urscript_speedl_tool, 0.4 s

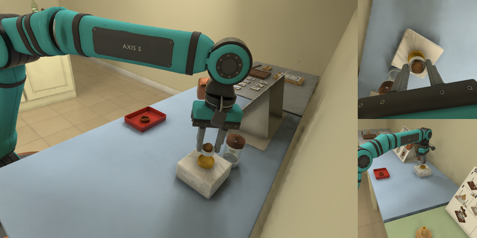R 109 308 394, -1 100 0, -100 -1 -3, 37. Camera 423, 5 51 86, 99 -10 0

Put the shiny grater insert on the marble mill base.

speedl(in_tool([-0.001, -0.002, -0.002, 0.00, 0.00, 0.00]), a=5)
rq_move(191)
